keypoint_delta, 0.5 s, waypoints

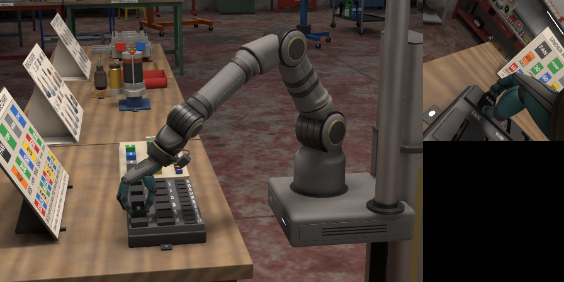R -167 575 1427, -1 100 -1, -99 -1 -12, 22, tips 12 22 104, 20 56 105, 6 56 105. Base. Camera 628, 0 29 96, 100 1 0

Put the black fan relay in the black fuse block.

R499498499506499503498501501t500498500i500501500m500502501 B500501500
